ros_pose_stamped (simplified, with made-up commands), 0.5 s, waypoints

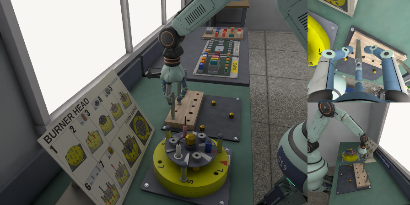R 417 -275 978, 0 0 -100, -46 -89 0, 33, tips 0 -24 146, 21 12 147, -21 12 147. Base. Camera 542 529 1448, -5 -86 -51, -99 9 -5
pose: {position: {x: 0.4167, y: -0.2746, z: 0.9779}, orientation: {x: 0.972, y: -0.237, z: 0.001, w: 0.002}}
gripper: {position: 0.0326}
thumb: {thumb_x: 0.0000, thumb_y: -0.0245, thumb_z: 0.1462}
index: {index_x: 0.0208, index_y: 0.0120, index_z: 0.1467}
middle: {middle_x: -0.0210, middle_y: 0.0123, middle_z: 0.1469}
base: {forward: 0.0000, left: 0.0000, turn_left: 0.000}

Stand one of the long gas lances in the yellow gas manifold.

pose: {position: {x: 0.4168, y: -0.2746, z: 0.9781}, orientation: {x: 0.972, y: -0.234, z: 0.003, w: 0.001}}
gripper: {position: 0.0000}
thumb: {thumb_x: 0.0000, thumb_y: -0.0134, thumb_z: 0.1471}
index: {index_x: 0.0113, index_y: 0.0063, index_z: 0.1469}
middle: {middle_x: -0.0113, middle_y: 0.0065, middle_z: 0.1470}
base: {forward: -0.0001, left: 0.0003, turn_left: 0.000}
